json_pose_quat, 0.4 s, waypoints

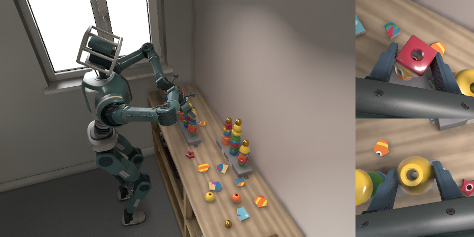R 497 -161 223, 54 0 -84, -1 -100 0, 51. L 501 36 228, 68 17 -72, 25 -97 0, 48. Base. Camera 59 -1300 1166, 22 75 -63, 95 -31 -3
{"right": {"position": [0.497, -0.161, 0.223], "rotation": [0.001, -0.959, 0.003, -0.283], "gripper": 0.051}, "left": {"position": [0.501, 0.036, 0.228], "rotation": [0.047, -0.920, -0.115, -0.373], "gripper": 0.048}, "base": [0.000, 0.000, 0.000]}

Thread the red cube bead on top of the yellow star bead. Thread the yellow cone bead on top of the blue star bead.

{"right": {"position": [0.497, -0.161, 0.191], "gripper": 0.042}, "left": {"position": [0.501, 0.036, 0.196], "rotation": [0.046, -0.919, -0.115, -0.373], "gripper": 0.039}}
